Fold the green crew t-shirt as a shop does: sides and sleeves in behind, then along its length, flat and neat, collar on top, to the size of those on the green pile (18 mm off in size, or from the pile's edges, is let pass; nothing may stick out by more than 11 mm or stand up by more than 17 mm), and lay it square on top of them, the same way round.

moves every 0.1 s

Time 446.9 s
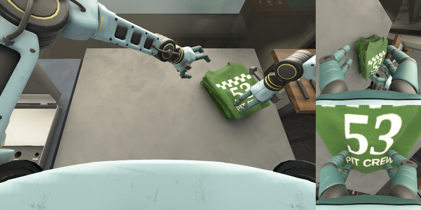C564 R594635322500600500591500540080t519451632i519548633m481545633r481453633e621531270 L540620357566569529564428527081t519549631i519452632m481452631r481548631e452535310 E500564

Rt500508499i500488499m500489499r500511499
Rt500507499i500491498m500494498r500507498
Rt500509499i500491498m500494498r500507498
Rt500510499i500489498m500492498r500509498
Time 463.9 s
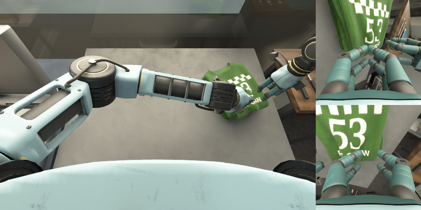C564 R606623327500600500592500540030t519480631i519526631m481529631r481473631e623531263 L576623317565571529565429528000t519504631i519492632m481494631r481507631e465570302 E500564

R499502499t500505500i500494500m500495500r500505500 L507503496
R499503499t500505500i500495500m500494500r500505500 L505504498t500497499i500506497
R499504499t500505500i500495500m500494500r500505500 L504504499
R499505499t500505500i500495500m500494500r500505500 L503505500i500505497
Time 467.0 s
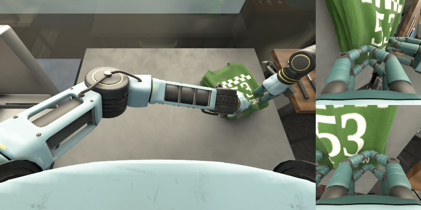C564 R605634328500600500592500540000t519498630i519507631m481504630r481495630e622533268 L581633317563573527567432530000t519503630i519492631m481496630r481506630e472574298 E500564

R499503498t500529479 Lt500487494
R499503499
hold
hold
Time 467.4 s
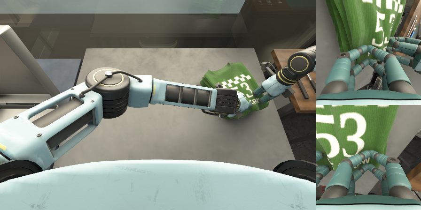C564 R606635328500600500591500540000t519498630i519507631m481504630r481495630e621533269 L581634317562574527567432530000t519503631i519492631m481496630r481506630e472574297 E500564

Li500521489
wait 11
L499500499
hold
L498501498
L498501498501500499500
L498502498
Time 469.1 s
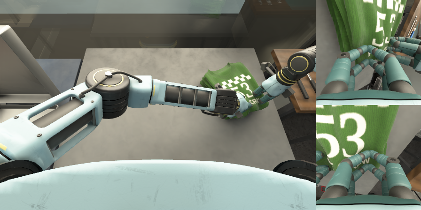C564 R606635328500600500592500540000t519498630i519507631m481504630r481495630e621533269 L580634317562573527567432529000t519503631i519492631m481496630r481506630e472574297 E500564

hold
L498502499
hold
L498501499
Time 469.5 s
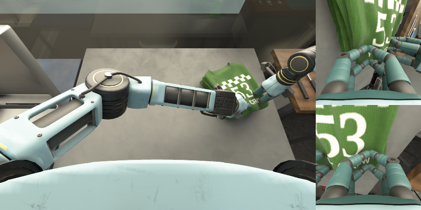C564 R606635328500600500592500540000t519498630i519507631m481504630r481495630e621533269 L580635317563573527567432529000t519503631i519493631m481496630r481506630e472575297 E500564

Le501498500
hold
L499500499
hold
hold
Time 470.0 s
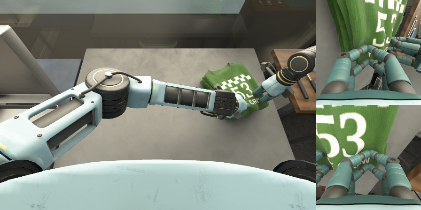C564 R606635328500600500592500540000t519498630i519507631m481504630r481495630e621533269 L580635317563573527567432529000t519503631i519493631m481496630r481506630e472574297 E500564

hold
L498500499
R500500500 L497500498
R501500500 L496500498500500499500
R502500500 L496500498
R502499500 L496500498
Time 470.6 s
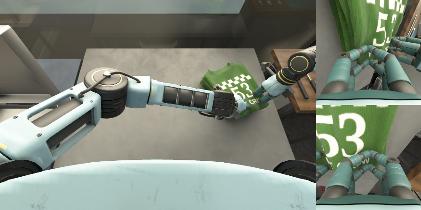C564 R606635328500600500591500540000t519498630i519507631m481504630r481495630e621533269 L579635316563572527566431529000t519503631i519493631m481496630r481506630e471575298 E500564

R502499500 L496500498
R502500501
R502500501 L497500498
R502500500 L496500498
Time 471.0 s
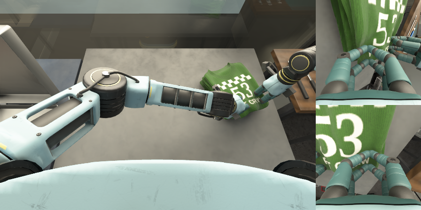C564 R607635328500600500592500540000t519498630i519507631m481504630r481495630e621533270 L579635316563572527566431529000t519503631i519493631m481496630r481506630e470575298 E500564

R502500500 L496500498
R502500500 L496500498
R502500500 L496500498
R502500501 L496500498
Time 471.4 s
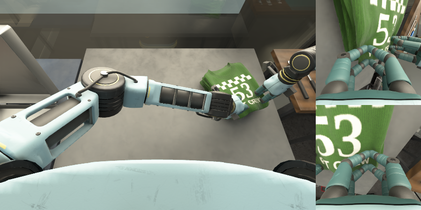C564 R608635329500600500592500540000t519498630i519507631m481504630r481495630e621533270 L578635316563572527566431529000t519503631i519493631m481496630r481506630e469575299 E500564

R502500501 L497500497
R502500501 L497500497
R502500500 L496500498
R502500500 L496500498500499500500
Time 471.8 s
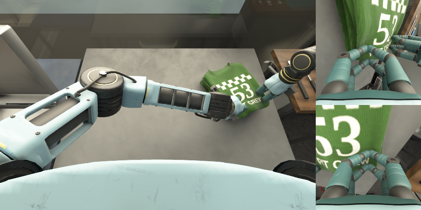C564 R609636329500600500591500540000t519498630i519507631m481504630r481495630e621533270 L577635315563572527566431529000t519503631i519493631m481496630r481506630e468575299 E500564

L496500498
R502500500 L497500498
L497500498
hold
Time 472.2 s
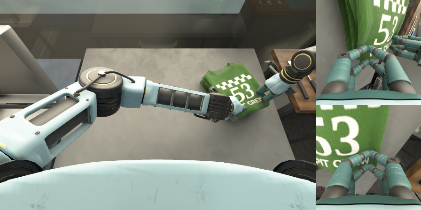C564 R609636329500600500591500540000t519498630i519507631m481504630r481495630e621534270 L576635315563572528566431529000t519503631i519493631m481496630r481506630e467576299 E500564

hold
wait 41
R500498499 L499499499
R500497499500501500500 L499498499
R500495499 L499496499
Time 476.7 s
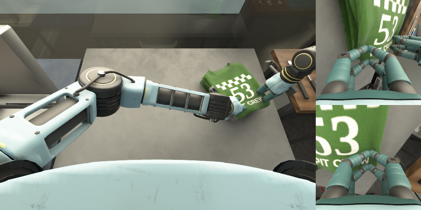C564 R610635329500600500592500540000t519498630i519507631m481504630r481495630e622533270 L576635315563572528566431529000t519503631i519493631m481496630r481506630e467576299 E500564

R500494499 L499494499500501500500
R499492499 L499493499
R499492499 L499492499
R499491499 L498492499
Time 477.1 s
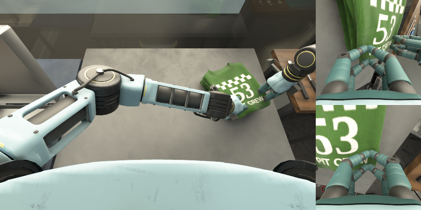C564 R610633329500600500592500540000t519498630i519507631m481504630r481495630e622533268 L576633315563572527567431529000t519503631i519493631m481496630r481506630e467575300 E500564

R500490499 L498491499
R500489499 L497490498
R500489499 L497489498
R500488500 L496488497
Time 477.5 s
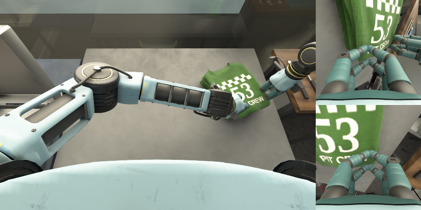C564 R610630330500600500592500540000t519498630i519507631m481504630r481495630e622533267 L575630314563572527566431529000t519503631i519493631m481496630r481506630e466574301 E500564

R501487500t500527479 L495487498
R501485500 L494486497
R501484500t500525481i500460466m500463467r500537468 L493485497t500489493i500520489e495491506
R501483500t500519486i500467475m500470476r500530477 L493484496t500495497i500511495m500509496r500491496
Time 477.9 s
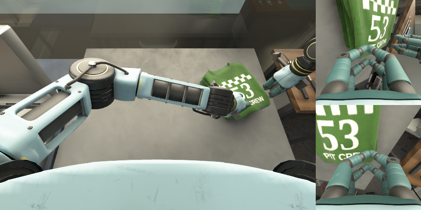C564 R610625330500600500592500540000t519498629i519507631m481504630r481495630e623532265 L574626314563572527566431529000t519503631i519493631m481495630r481506630e464572302 E500564

R502483500t500513491i500474483m500477484r500522485 L492483496t500500499i500505498m500503499r500497499
R502482500t500507495i500483490m500486491r500513491 L492482496i500504498m500502499r500497499
R502482500t500502499i500494497m500496497r500504497 L492482496r500497498
R501487499t500499500i500499499m500501499r500499499 L494487497m500503498r500497498
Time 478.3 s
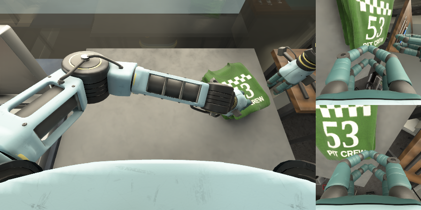C564 R611620330500600500592500539000t519495630i519507630m481505630r481493629e624532262 L571620313563572527566431529000t519505631i519492631m481494631r481507631e461569304 E500564

Ri500499499 Li500504498
L498497498t500498499
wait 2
Rt500498501i500501501m500502502r500497502 L499499499
L498499499501500499500t500502500i500500499m500499500r500501500
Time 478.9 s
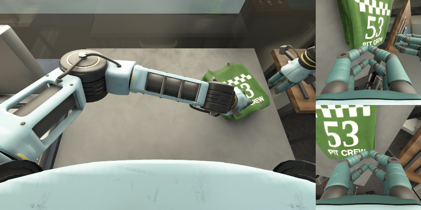C564 R612619330500600500592500540000t519493630i519508631m481507630r481491630e624531262 L571619313563572527566431529000t519505631i519492631m481494630r481507630e461568305 E500564

Ri500500501m500500501r500499502 L495499499502501498500t500519503i500483502m500483503r500517503
Rt500500501i500498500r500501500 L492499499502502496500t500533502i500466502m500465502r500534502
Rt500501500m500498500r500503500 L488499500502504494500t500536500i500463500m500462500r500537500
Rt500498500i500501500m500498500r500504500 L484500500503505492500t500525497m500473498r500526498
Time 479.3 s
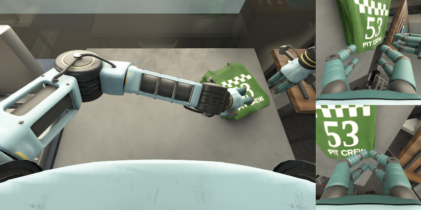C564 R612619330500600500592500540000t519493631i519508631m481507631r481491631e624531262 L569619313567569527564427526063t519540633i519461633m481462633r481539633e457569305 E500564

L481501501503505491500t500512498i500487498r500513498
Rt500505497i500491496m500492496r500507496 L479502501503505490500m500495499
Rt500518490i500473483m500474483r500524484 L478502502503506490500i500499500r500501500
Rt500527482i500462469m500462468r500536469 L477502502503506490500t500499500
